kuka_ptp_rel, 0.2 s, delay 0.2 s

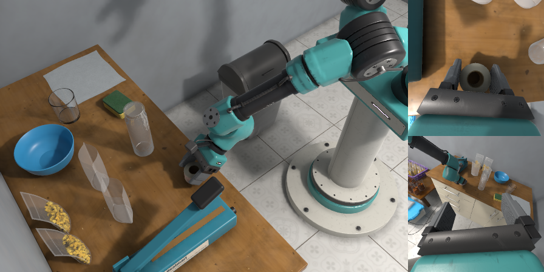R joints 8 -6 125 87 29 37, 469 -244 1184, 81 51 -29, 59 -73 34, 94. L joints -9 60 74 89 -21 83, 819 84 843, 73 1 -69, 1 -100 0, 55. Camera 1028 661 1761, -25 -57 -78, -89 45 -4

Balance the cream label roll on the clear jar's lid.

L: PTP_REL {A1 -0.50, A2 -3.29, A3 -0.40, A4 10.08, A5 -0.22, A6 -11.40}
L: GRIP(49.2)
